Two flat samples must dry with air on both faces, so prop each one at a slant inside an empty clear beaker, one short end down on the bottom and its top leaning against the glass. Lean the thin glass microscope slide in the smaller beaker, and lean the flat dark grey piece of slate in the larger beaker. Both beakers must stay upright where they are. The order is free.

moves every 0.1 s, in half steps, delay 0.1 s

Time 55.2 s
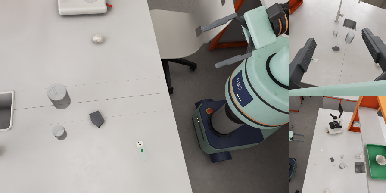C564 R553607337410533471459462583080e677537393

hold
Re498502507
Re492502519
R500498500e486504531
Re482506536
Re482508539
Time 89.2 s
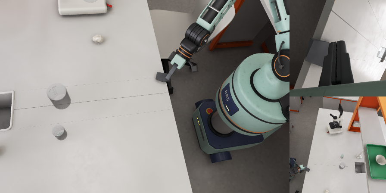C564 R548718373454569444462428442000e630617456

R510488513486518511500e486444448
R514488515482524513500e498476477
R518486517480528517500e514506512
R520488523476532521500e527538542
R520492523472530523520e536570571
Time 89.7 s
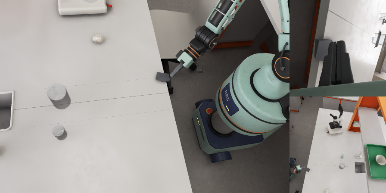C564 R552715375439556445462418458000e628603445

R517500520470524527500e541610592
R515506514470516533500e548644604
R510516510469508536500e551670601
R508522507470500537500e551678584
R505526504472494539500e545678563
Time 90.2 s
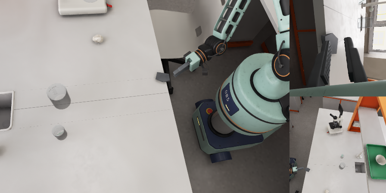C564 R555715379421529447476404483020e637627464

R505528504474492539500
R506522501482494529500
hold
hold
hold
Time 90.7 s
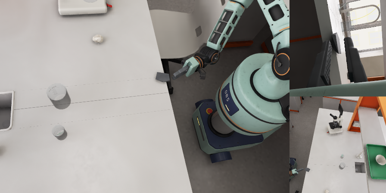C564 R556720380419500441500400499020e644657473

R494502495499500498496
R486506488
R481506484
R481506484
R479502486e471508492
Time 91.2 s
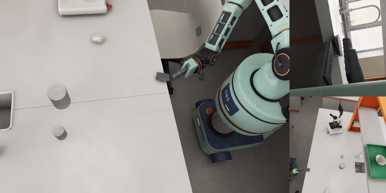C564 R554721378419500441500400500016e642659473

R479502486e462496489
R478500484498500501500e452490486
R482500486e454488485
R487500490
hold
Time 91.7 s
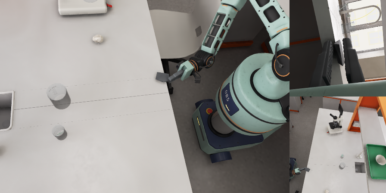C564 R550722375419500441500400500016e634658471

hold
R500500500500500500484
hold
hold
hold
hold
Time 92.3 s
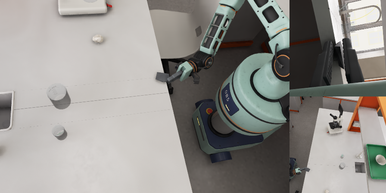C564 R549722374419499441500400501008e632658470

hold
hold
hold
R492472499
R483446498
R472426493499500496500
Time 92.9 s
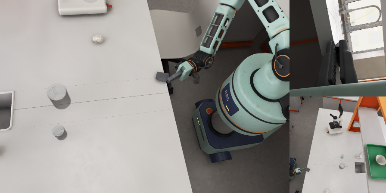C564 R548718374419500441500400501006e632655470

R465428494498502491500
R449434489496502481500
R435442484494502472500
R426452481491502462500
R423462481490502457500
